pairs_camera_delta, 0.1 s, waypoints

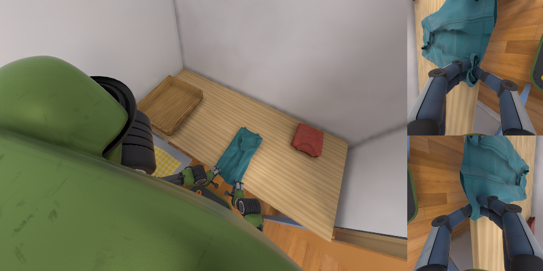R 194 298 841, 7 -35 93, 35 -86 -36, 0, tips 0 -4 141, 12 10 145, -12 12 144. L 86 236 874, 61 -7 79, -36 86 35, 0, tips 0 2 141, 12 -11 145, -12 -16 144. Base. Camera 892, 0 -45 -89

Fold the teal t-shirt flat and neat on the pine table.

R: position x=+0 y=+1 z=-2 rotation rx=-0.2 ry=-0.4 rz=+0.2 grip=+1 thumb thumb_x=+0 thumb_y=+12 thumb_z=-7 index index_x=+0 index_y=-13 index_z=-5 middle middle_x=+0 middle_y=-11 middle_z=-5 | L: position x=-1 y=+0 z=-2 rotation rx=-0.1 ry=-0.6 rz=-0.1 thumb thumb_x=+0 thumb_y=-12 thumb_z=-7 index index_x=+0 index_y=+16 index_z=-7 middle middle_x=+0 middle_y=+11 middle_z=-4 | base forward=+1 left=+0 turn_left=+0.0
